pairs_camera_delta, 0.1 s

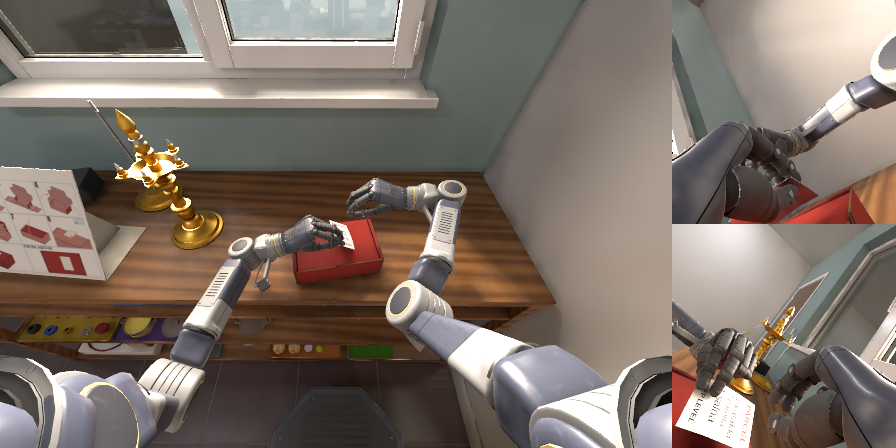R 49 -33 655, -74 38 56, -67 -52 -53, 7, tips 15 36 124, 24 58 125, 6 58 125, -10 40 66, -22 39 60. L 6 44 633, 90 16 42, -40 67 62, 0, tips 15 -41 124, 24 -51 125, 7 -52 125, -10 -43 56, -22 -42 51. Base. Head 0 50. Camera 632, 0 -64 -77

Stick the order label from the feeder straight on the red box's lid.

R: position x=+0 y=+0 z=+1 rotation rx=-0.1 ry=+0.0 rz=+0.1 grip=+1 thumb thumb_x=+0 thumb_y=+0 thumb_z=+0 index index_x=+0 index_y=+0 index_z=+0 middle middle_x=+0 middle_y=+0 middle_z=+0 ring ring_x=+0 ring_y=+0 ring_z=+0 little little_x=+0 little_y=+0 little_z=+0 | L: position x=+0 y=-1 z=+1 grip=+1 thumb thumb_x=+2 thumb_y=-13 thumb_z=-5 index index_x=-2 index_y=+7 index_z=-3 middle middle_x=-1 middle_y=+7 middle_z=-4 ring ring_x=+0 ring_y=+0 ring_z=+0 little little_x=+0 little_y=+0 little_z=+0 | base forward=+0 left=+0 turn_left=+0.0
